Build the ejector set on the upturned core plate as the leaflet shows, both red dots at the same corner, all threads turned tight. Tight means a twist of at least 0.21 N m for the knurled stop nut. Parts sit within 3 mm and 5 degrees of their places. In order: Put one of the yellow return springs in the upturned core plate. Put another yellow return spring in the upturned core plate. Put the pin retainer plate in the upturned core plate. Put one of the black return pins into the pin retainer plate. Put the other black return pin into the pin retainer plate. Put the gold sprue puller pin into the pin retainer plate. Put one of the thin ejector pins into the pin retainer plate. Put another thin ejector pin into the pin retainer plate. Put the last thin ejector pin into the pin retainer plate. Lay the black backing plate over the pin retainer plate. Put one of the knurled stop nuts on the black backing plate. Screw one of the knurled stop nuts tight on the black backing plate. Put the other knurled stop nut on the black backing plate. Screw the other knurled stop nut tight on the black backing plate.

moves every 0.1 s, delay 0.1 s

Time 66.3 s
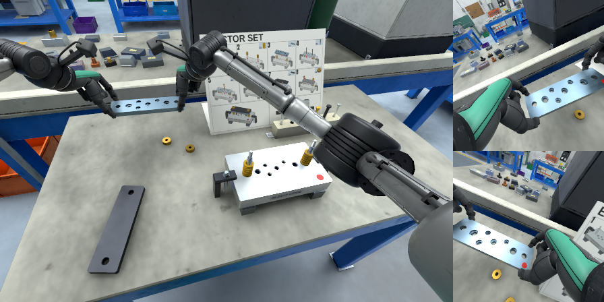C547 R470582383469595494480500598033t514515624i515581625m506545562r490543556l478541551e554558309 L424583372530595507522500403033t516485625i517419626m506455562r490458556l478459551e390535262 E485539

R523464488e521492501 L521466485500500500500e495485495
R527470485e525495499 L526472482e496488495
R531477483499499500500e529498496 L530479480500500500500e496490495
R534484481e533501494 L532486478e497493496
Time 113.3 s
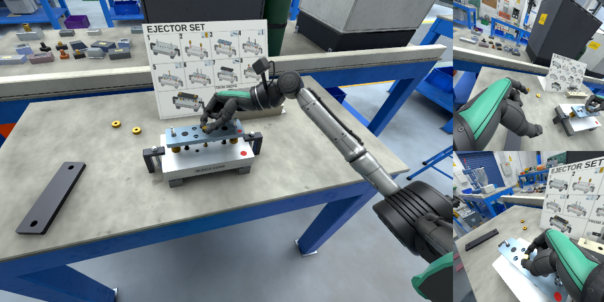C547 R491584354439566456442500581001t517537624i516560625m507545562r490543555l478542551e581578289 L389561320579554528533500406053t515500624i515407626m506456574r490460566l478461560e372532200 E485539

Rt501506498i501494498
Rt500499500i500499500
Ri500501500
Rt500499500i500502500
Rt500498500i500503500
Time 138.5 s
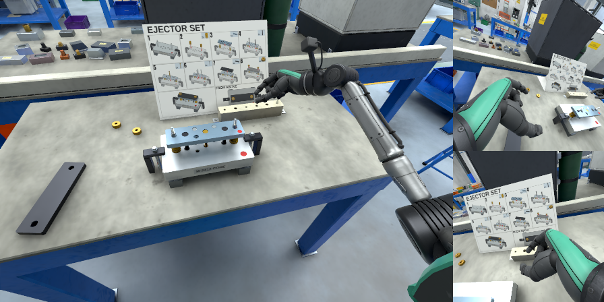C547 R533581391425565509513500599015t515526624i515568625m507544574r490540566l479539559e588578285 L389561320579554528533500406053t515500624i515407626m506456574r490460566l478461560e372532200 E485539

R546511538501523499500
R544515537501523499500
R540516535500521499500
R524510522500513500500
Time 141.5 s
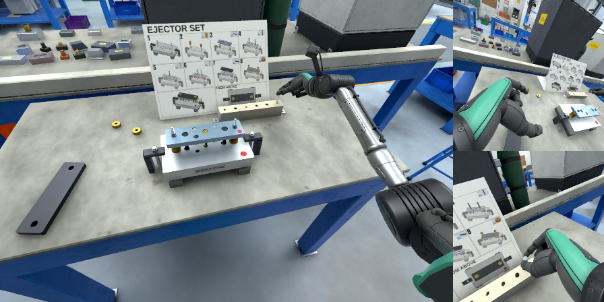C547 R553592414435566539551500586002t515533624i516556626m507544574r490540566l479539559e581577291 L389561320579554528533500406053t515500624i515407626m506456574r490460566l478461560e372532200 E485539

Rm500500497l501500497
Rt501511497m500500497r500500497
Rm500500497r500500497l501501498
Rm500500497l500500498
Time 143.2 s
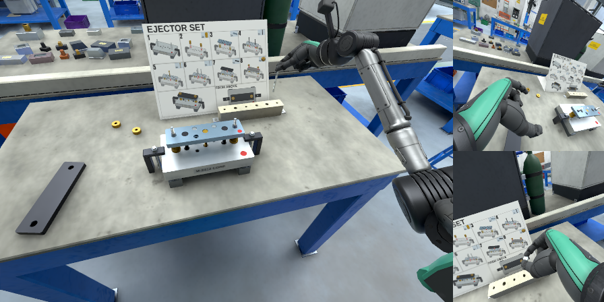C547 R541562402428566522529500596001t515534624i516556625m507545562r490542556l478542551e586569294 L389561320579554528533500406053t515500624i515407626m506456574r490460566l478461560e372532200 E485539

R468479470500481501500
R467488469499480501500
R467493468499480501500
R466497467500480501500
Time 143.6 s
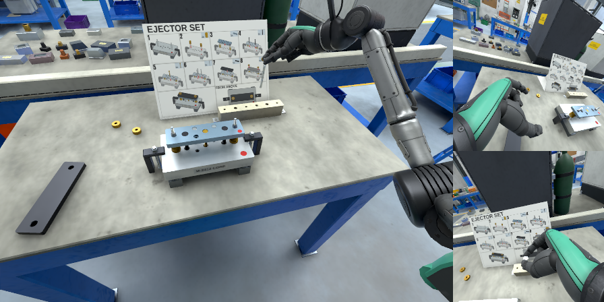C547 R527555389425566501501500600001t515534624i516556625m507545562r490542556l478542551e584569295 L389561320579554528533500406053t515500624i515407626m506456574r490460566l478461560e372532200 E485539

R465499467500481500500
R465500467500481500500
R465500467500480501500
R465503467499480501500
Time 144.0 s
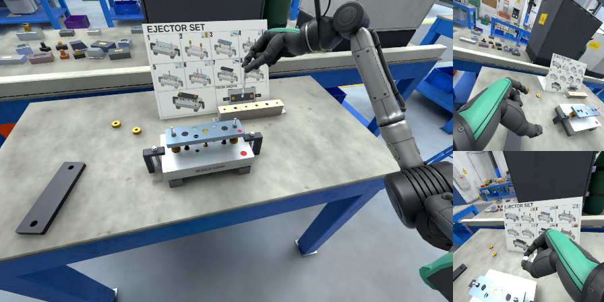C547 R512554374428566480473500596001t515534624i516556625m507545562r490542556l478542551e581571295 L389561320579554528533500406053t515500624i515407626m506456574r490460566l478461560e372532200 E485539

R465505468499481500500
R465508468500481500500
R465511468500481501500
R466513468500482501500
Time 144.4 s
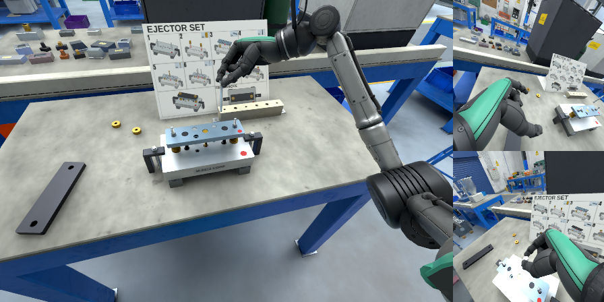C547 R496557359436566460447500585001t515534624i516556625m507545562r490542556l478542551e574574297 L389561320579554528533500406053t515500624i515407626m506456574r490460566l478461560e372532200 E485539

R469512471500483500500
R481508481500489500500
R493503493
hold
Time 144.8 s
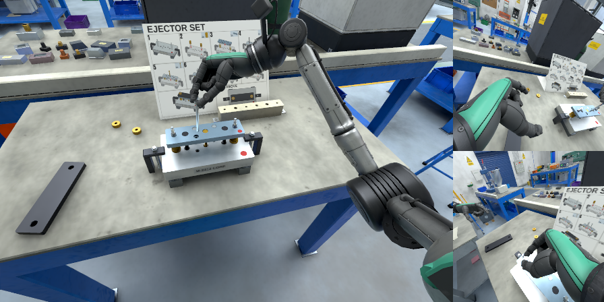C547 R486562349446566448431500572001t515534624i516556625m507545562r490542556l478542551e569575297 L389561320579554528533500406053t515500624i515407626m506456574r490460566l478461560e372532200 E485539

hold
R500499500t503510497r500501500
hold
hold
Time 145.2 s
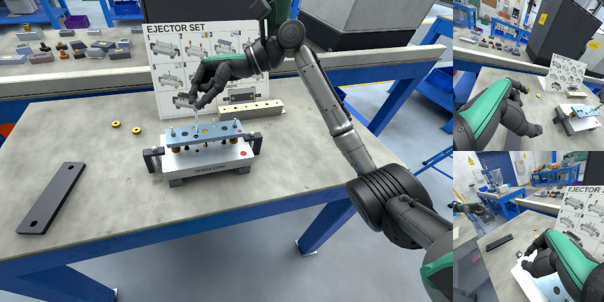C547 R486562349445566448431500572001t515534624i516556625m507545562r490543556l478542551e569575297 L389561320579554528533500406053t515500624i515407626m506456574r490460566l478461560e372532200 E485539

hold
R499503499
R497506499
R497508499
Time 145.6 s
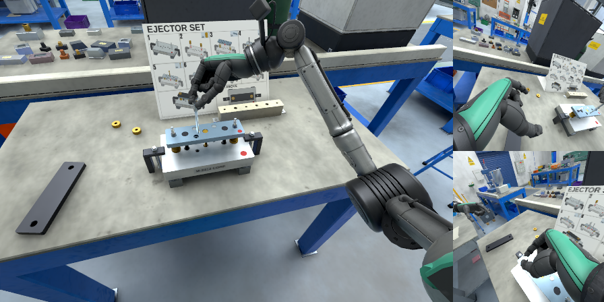C547 R485563349445566448431500572002t516534624i516556625m507545562r490543556l478542551e569576297 L389561320579554528533500406053t515500624i515407626m506456574r490460566l478461560e372532200 E485539

R498508499
R499508499
R500506499t500510497
R501504500
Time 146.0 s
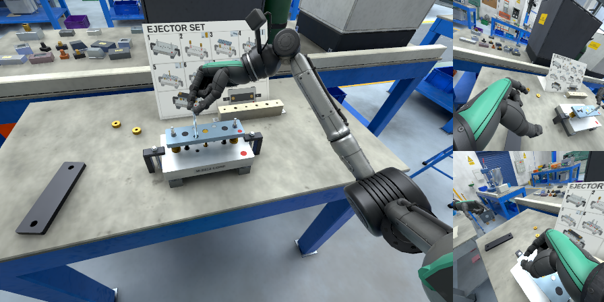C547 R484566348445566448431500572002t516534624i516556625m507545562r490543556l478542551e569577295 L389561320579554528533500406053t515500624i515407626m506456574r490460566l478461560e372532200 E485539

R501503500
hold
hold
hold
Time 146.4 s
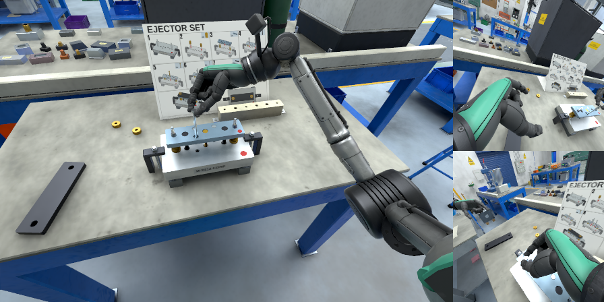C547 R485567349445566448431500572001t516534624i516556625m507545562r490543556l478542551e569578295 L389561320579554528533500406053t515500624i515407626m506456574r490460566l478461560e372532200 E485539

R500499500
R500496500
R500494500
R500493500
R500495499
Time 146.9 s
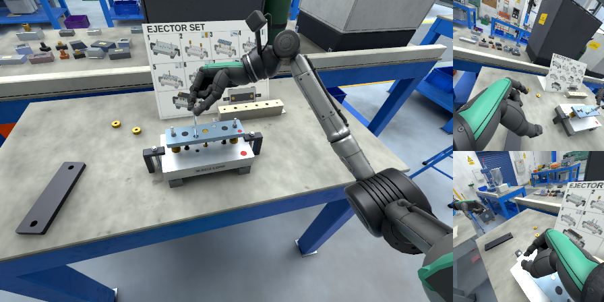C547 R485565349445566448431500572001t515534624i516556625m507545562r490543556l478542551e569577296 L389561320579554528533500406053t515500624i515407626m506456574r490460566l478461560e372532200 E485539

R500497499
R500498500
hold
hold
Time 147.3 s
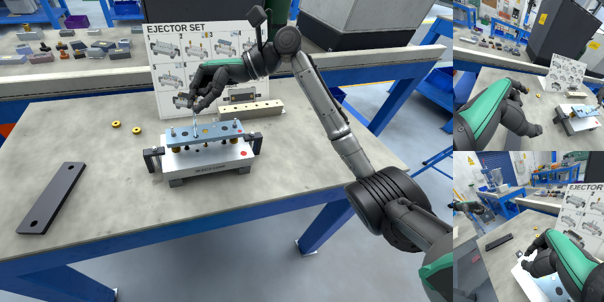C547 R485564348445566448431500572001t515534624i516556625m507545562r490543556l478542551e569577296 L389561320579554528533500406053t515500624i515407626m506456574r490460566l478461560e372532200 E485539

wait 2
R501502501
R501504503
R501505502
R500505500
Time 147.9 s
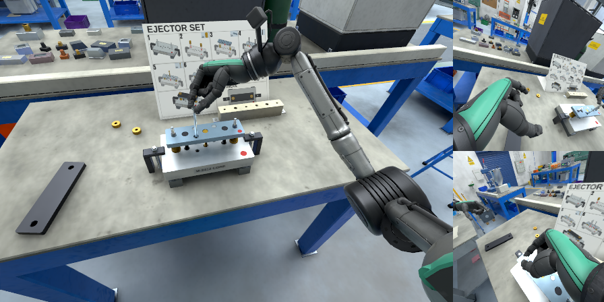C547 R485565349445566448431500572001t515534624i516556625m507545562r490543556l478542551e569577296 L389561320579554528533500406053t515500624i515407626m506456574r490460566l478461560e372532200 E485539

R500505500
R500504500
R500503500
hold
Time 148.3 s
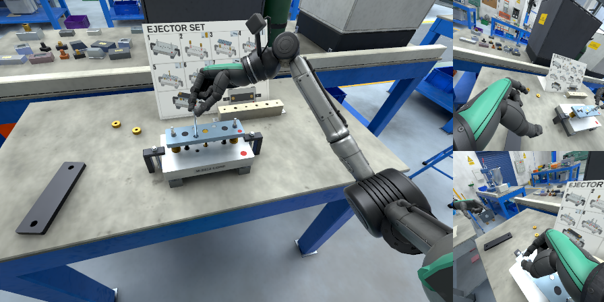C547 R485567349445566448431500572001t515534624i516556625m507545562r490543556l478542551e569578295 L389561320579554528533500406053t515500624i515407626m506456574r490460566l478461560e372532200 E485539

R500501499
hold
hold
hold
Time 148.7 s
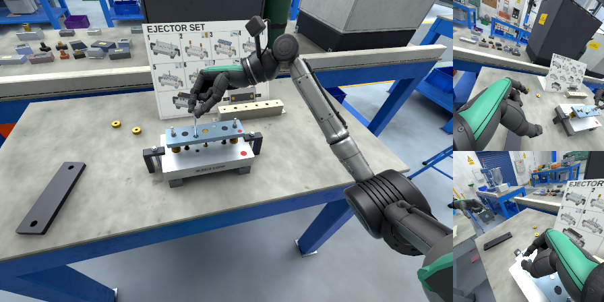C547 R485568349445566448431500572001t515534624i516556625m507545562r490543556l478542551e569578295 L389561320579554528533500406053t515500624i515407626m506456574r490460566l478461560e372532200 E485539

R499504500
R498509500
R499515499
R500518499
R500519500
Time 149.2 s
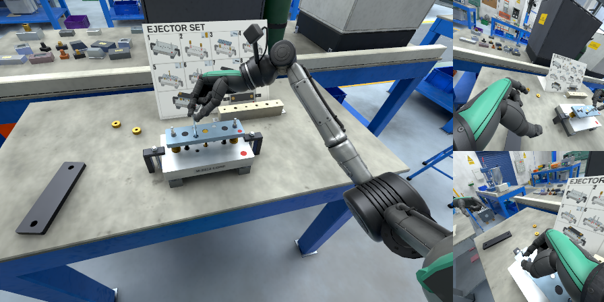C547 R484573349446566448431500572001t515534624i516556625m507545562r490543556l478542551e569580293 L389561320579554528533500406053t515500624i515407626m506456574r490460566l478461560e372532200 E485539

R500519500
R500518500
R500518500
R501514500
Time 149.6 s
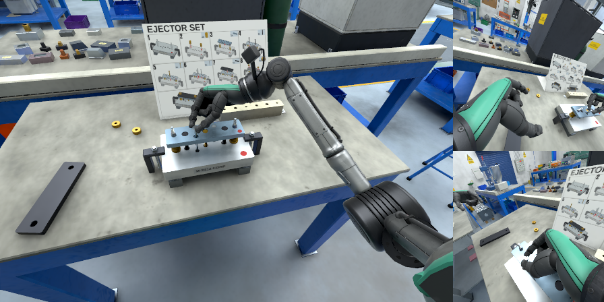C547 R484581349446566448431500572001t515534624i516556625m507545562r490543556l478542551e569582291 L389561320579554528533500406053t515500624i515407626m506456574r490460566l478461560e372532200 E485539

R501510499
hold
R500501500
hold
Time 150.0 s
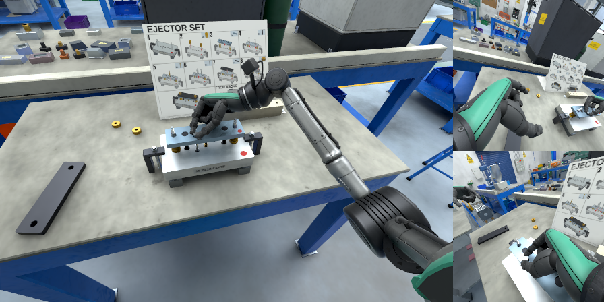C547 R484585349445566448431500572001t516534624i516556625m507545562r490543556l478542551e569583290 L389561320579554528533500406053t515500624i515407626m506456574r490460566l478461560e372532200 E485539

hold
hold
Lt500501500i501498500m500500504
Lt500505500i504494500m499495522
Lt500509499i506491499m498472543
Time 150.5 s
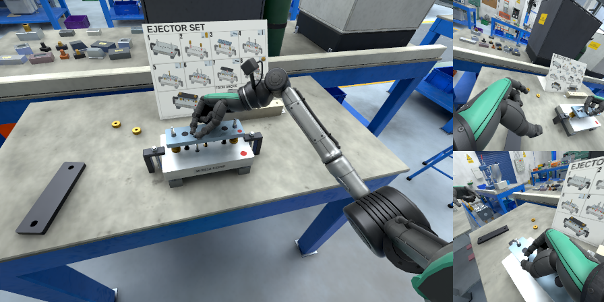C547 R484585349446566448431500572001t516534624i516556625m507545562r490543556l478542551e569583290 L389561320579554528533500406057t515502624i516404626m506456583r490460566l478461560e372532200 E485539

Lt500510499i506492499m498449543
Lt500507499i505494499m501446525
Lm503464506
hold
